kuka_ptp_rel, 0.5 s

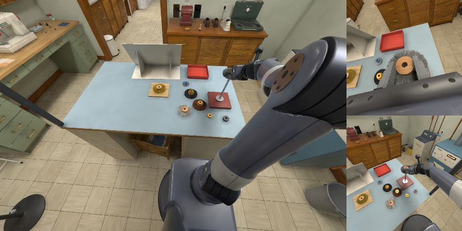R joints 24 19 93 58 30 106, 597 -137 1100, 81 11 -58, 12 -99 -1, 40. Torso joints 478. Base. Head 4 56. Camera 11 158 1492, 56 4 -83, 7 -100 0

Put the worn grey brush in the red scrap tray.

PTP_REL {A1 -7.68, A2 10.89, A3 -10.54, A4 -2.68, A5 -4.60, A6 5.56}
GRIP(30.7)
